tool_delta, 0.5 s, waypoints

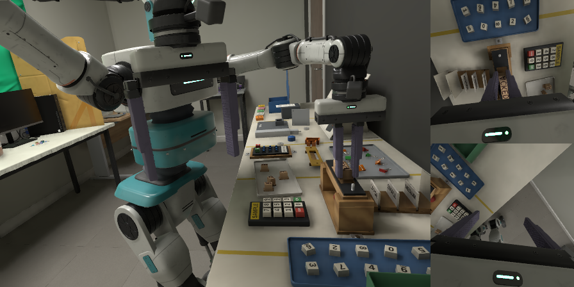R -49 137 390, 0 100 0, -88 -1 -47, 128. L 269 267 560, 0 100 0, -98 0 19, 21. Base. Camera 378, -3 29 96, 99 12 0

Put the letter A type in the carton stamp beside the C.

L497500506500499500511 B500500500
